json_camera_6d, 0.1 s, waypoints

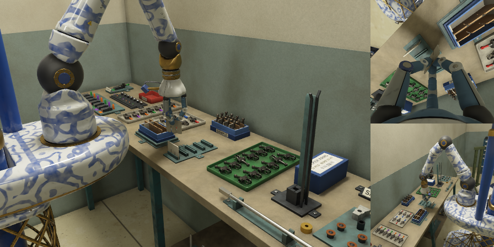R -40 -11 1193, 4 93 36, 52 -33 79, 0, tips 0 -9 146, 5 4 146, -6 4 146. Base. Camera 539, -4 -93 -37
{"arm": {"position": [-0.040, -0.011, 1.193], "rotation": [-0.856, -0.156, 0.493, 0.516, -0.327, 0.792], "gripper": 0.000, "thumb": [0.000, -0.009, 0.146], "index": [0.005, 0.004, 0.146], "middle": [-0.006, 0.004, 0.146]}, "base": [0.000, 0.000, 0.000]}

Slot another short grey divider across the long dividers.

{"arm": {"position": [-0.060, -0.021, 1.222], "rotation": [-0.967, -0.055, 0.247, 0.250, -0.358, 0.900], "gripper": 0.019, "thumb": [0.000, 0.012, 0.133], "index": [-0.016, -0.011, 0.128], "middle": [0.017, -0.012, 0.128]}, "base": [0.000, 0.001, 0.000]}
